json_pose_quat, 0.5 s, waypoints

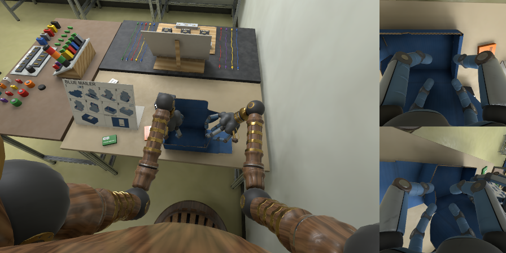R 586 -31 131, -14 65 -75, 58 66 47, 57, tips 0 -41 177, 36 0 176, 0 36 176, -35 0 175. L 579 192 118, 9 0 -100, -75 66 -7, 75, tips 0 47 179, 47 0 179, 0 -47 179, -47 0 179. Base. Camera 101 11 1019, 49 8 -87, 16 -99 0
{"right": {"position": [0.586, -0.031, 0.131], "rotation": [0.173, -0.266, -0.896, -0.312], "gripper": 0.057, "thumb": [0.000, -0.041, 0.177], "index": [0.036, 0.000, 0.176], "middle": [0.000, 0.036, 0.176], "ring": [-0.035, 0.000, 0.175]}, "left": {"position": [0.579, 0.192, 0.118], "rotation": [0.040, -0.413, 0.910, -0.018], "gripper": 0.075, "thumb": [0.000, 0.047, 0.179], "index": [0.047, 0.000, 0.179], "middle": [0.000, -0.047, 0.179], "ring": [-0.047, 0.000, 0.179]}, "base": [0.000, 0.000, 0.000]}

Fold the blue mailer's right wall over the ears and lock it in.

{"right": {"position": [0.589, -0.079, 0.120], "rotation": [0.090, -0.319, -0.927, -0.173], "gripper": 0.075, "thumb": [0.000, -0.047, 0.178], "index": [0.047, 0.000, 0.179], "middle": [0.000, 0.047, 0.179], "ring": [-0.047, 0.000, 0.178]}, "left": {"position": [0.580, 0.153, 0.039], "rotation": [0.002, -0.413, 0.911, 0.002], "middle": [-0.001, -0.048, 0.179]}}
